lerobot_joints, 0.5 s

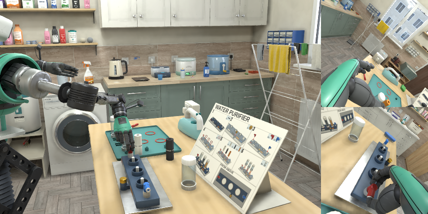R joints 46 78 -61 106 58 -112 158, 333 -489 83, 3 -10 -99, -66 -75 6, 28, tips 16 26 124, 25 70 125, 6 68 125, -10 43 56, -22 41 51. L joints 29 39 -9 118 76 -58 67, 495 96 366, 1 -96 -27, -100 -4 8, 96, tips 15 12 123, 21 -106 124, 4 -106 125, -13 -107 122, -28 -104 102. Torso joints 335. Base. Camera -580 -1316 570, 79 56 -24, 58 -82 -2
{"right_j1.pos": 45.7, "right_j2.pos": 78.4, "right_j3.pos": -61.2, "right_j4.pos": 106.4, "right_j5.pos": 57.7, "right_j6.pos": -111.9, "right_j7.pos": 158.5, "right_grip.pos": 29, "right_thumb_x.pos": 15.9, "right_thumb_y.pos": 26.0, "right_thumb_z.pos": 123.7, "right_index_x.pos": 24.8, "right_index_y.pos": 69.8, "right_index_z.pos": 124.7, "right_middle_x.pos": 6.0, "right_middle_y.pos": 68.2, "right_middle_z.pos": 124.7, "right_ring_x.pos": -10.0, "right_ring_y.pos": 43.0, "right_ring_z.pos": 55.8, "right_little_x.pos": -22.0, "right_little_y.pos": 41.4, "right_little_z.pos": 50.8, "left_j1.pos": 29.0, "left_j2.pos": 38.8, "left_j3.pos": -8.8, "left_j4.pos": 118.5, "left_j5.pos": 76.1, "left_j6.pos": -58.2, "left_j7.pos": 67.0, "left_grip.pos": 100, "left_thumb_x.pos": 15.1, "left_thumb_y.pos": 12.0, "left_thumb_z.pos": 123.1, "left_index_x.pos": 21.1, "left_index_y.pos": -105.6, "left_index_z.pos": 124.2, "left_middle_x.pos": 4.0, "left_middle_y.pos": -106.2, "left_middle_z.pos": 125.3, "left_ring_x.pos": -12.6, "left_ring_y.pos": -106.9, "left_ring_z.pos": 121.5, "left_little_x.pos": -28.1, "left_little_y.pos": -104.4, "left_little_z.pos": 102.2, "t1.pos": 335.0, "forward.pos": 0.0, "left.pos": 0.0, "turn_left.pos": 0.0}

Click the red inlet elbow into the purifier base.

{"right_j1.pos": 45.7, "right_j2.pos": 78.8, "right_j3.pos": -61.0, "right_j4.pos": 106.8, "right_j5.pos": 57.9, "right_j6.pos": -112.2, "right_j7.pos": 158.3, "right_grip.pos": 15, "right_thumb_x.pos": 16.5, "right_thumb_y.pos": 33.3, "right_thumb_z.pos": 122.3, "right_index_x.pos": 24.3, "right_index_y.pos": 66.3, "right_index_z.pos": 124.8, "right_middle_x.pos": 6.0, "right_middle_y.pos": 63.9, "right_middle_z.pos": 123.8, "right_ring_x.pos": -10.1, "right_ring_y.pos": 43.2, "right_ring_z.pos": 55.7, "right_little_x.pos": -21.6, "right_little_y.pos": 41.4, "right_little_z.pos": 50.7, "left_j1.pos": 28.9, "left_j2.pos": 38.9, "left_j3.pos": -8.7, "left_j4.pos": 118.6, "left_j5.pos": 76.2, "left_j6.pos": -58.2, "left_j7.pos": 67.0, "left_grip.pos": 100, "left_thumb_x.pos": 15.0, "left_thumb_y.pos": 12.0, "left_thumb_z.pos": 123.1, "left_index_x.pos": 21.1, "left_index_y.pos": -105.6, "left_index_z.pos": 124.2, "left_middle_x.pos": 4.0, "left_middle_y.pos": -106.2, "left_middle_z.pos": 125.3, "left_ring_x.pos": -12.6, "left_ring_y.pos": -106.9, "left_ring_z.pos": 121.5, "left_little_x.pos": -28.1, "left_little_y.pos": -104.4, "left_little_z.pos": 102.2, "t1.pos": 335.2, "forward.pos": 0.0, "left.pos": 0.0, "turn_left.pos": 0.0}
